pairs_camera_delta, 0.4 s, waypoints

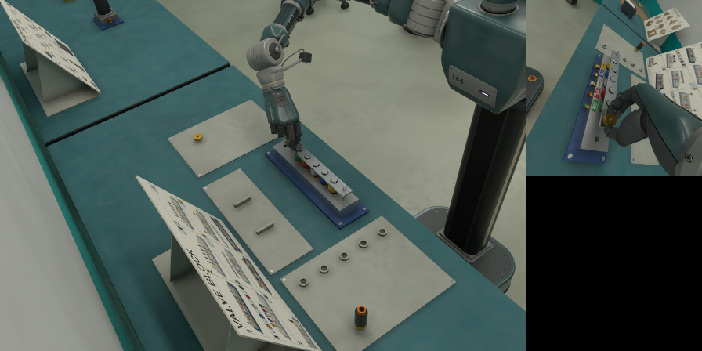R 71 -101 1269, 10 70 71, 31 65 -69, 18, tips 15 29 124, 24 63 126, 6 61 125, -10 43 56, -22 41 51. Base. Camera 1733, -11 -70 -71

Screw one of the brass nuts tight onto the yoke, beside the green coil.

position x=+0 y=-1 z=-1 rotation rx=-1.8 ry=-11.5 rz=-11.9 grip=+5 thumb thumb_x=+0 thumb_y=-3 thumb_z=+0 index index_x=-1 index_y=+3 index_z=+0 middle middle_x=+0 middle_y=+3 middle_z=+0 ring ring_x=+0 ring_y=+0 ring_z=+0 little little_x=+1 little_y=+0 little_z=+0
